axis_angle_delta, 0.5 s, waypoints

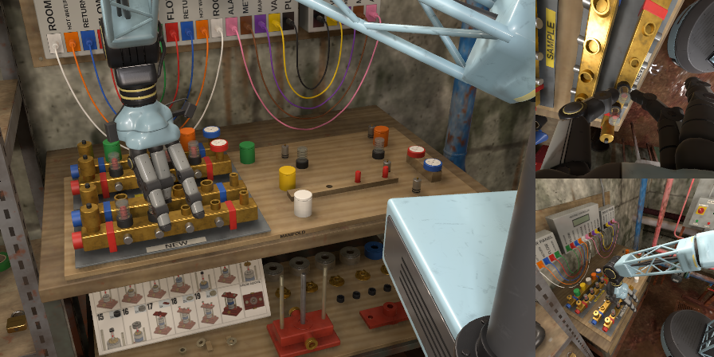R 583 530 113, -4 -3 -100, -86 -51 5, 17, tips 0 -22 176, 30 105 172, 0 19 178, -30 100 175. Camera -328 396 630, 88 -7 -48, -9 -100 -2

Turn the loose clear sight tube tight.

position: -0.3 0.3 1.0; rotation: 0.81 0.53 0.27 0.1; gripper: 2.8; thumb: 0.0 -0.7 0.0; index: 0.0 0.8 -0.4; middle: 0.0 0.8 -0.1; ring: 0.0 0.7 -0.5
